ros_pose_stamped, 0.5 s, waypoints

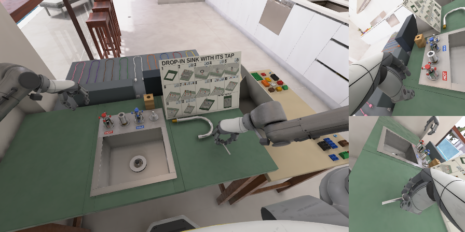R 425 -297 903, 0 0 -100, 48 88 0, 16, tips 16 35 134, 26 67 135, 6 66 135, -11 47 60. L 687 299 1003, 0 0 -100, -63 78 0, 38, tips 14 -23 134, 25 -78 136, 7 -78 135, -11 -43 71. Base. Head -12 50. Camera 130 -17 1496, 63 -13 -77, -21 -98 0
right_pose: {position: {x: 0.4255, y: -0.2973, z: 0.9028}, orientation: {x: 0.246, y: 0.969, z: 0.000, w: 0.002}}
right_gripper: {position: 0.0156}
right_thumb: {thumb_x: 0.0159, thumb_y: 0.0346, thumb_z: 0.1344}
right_index: {index_x: 0.0263, index_y: 0.0670, index_z: 0.1355}
right_middle: {middle_x: 0.0063, middle_y: 0.0657, middle_z: 0.1349}
right_ring: {ring_x: -0.0108, ring_y: 0.0468, ring_z: 0.0603}
left_pose: {position: {x: 0.6867, y: 0.2993, z: 1.0033}, orientation: {x: -0.333, y: 0.943, z: 0.001, w: 0.001}}
left_gripper: {position: 0.0381}
left_thumb: {thumb_x: 0.0141, thumb_y: -0.0235, thumb_z: 0.1341}
left_index: {index_x: 0.0253, index_y: -0.0777, index_z: 0.1356}
left_middle: {middle_x: 0.0066, middle_y: -0.0779, middle_z: 0.1354}
left_ring: {ring_x: -0.0107, ring_y: -0.0434, ring_z: 0.0712}
base: {forward: 0.0000, left: 0.0000, turn_left: 0.000}
head: {pan: -0.210, tilt: 0.872}

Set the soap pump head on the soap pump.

right_pose: {position: {x: 0.5505, y: -0.1504, z: 0.9361}, orientation: {x: 0.302, y: 0.953, z: -0.002, w: 0.004}}
right_gripper: {position: 0.0005}
right_thumb: {thumb_x: 0.0159, thumb_y: 0.0478, thumb_z: 0.1302}
right_index: {index_x: 0.0250, index_y: 0.0595, index_z: 0.1333}
right_middle: {middle_x: 0.0065, middle_y: 0.0609, middle_z: 0.1328}
right_ring: {ring_x: -0.0108, ring_y: 0.0469, ring_z: 0.0603}
left_pose: {position: {x: 0.6873, y: 0.2999, z: 1.0027}, orientation: {x: -0.333, y: 0.943, z: 0.000, w: 0.002}}
left_thumb: {thumb_x: 0.0143, thumb_y: -0.0236, thumb_z: 0.1341}
left_index: {index_x: 0.0252, index_y: -0.0776, index_z: 0.1356}
left_middle: {middle_x: 0.0066, middle_y: -0.0771, middle_z: 0.1353}
left_ring: {ring_x: -0.0107, ring_y: -0.0437, ring_z: 0.0705}
base: {forward: 0.0001, left: 0.0000, turn_left: 0.000}
head: {pan: -0.212, tilt: 0.870}
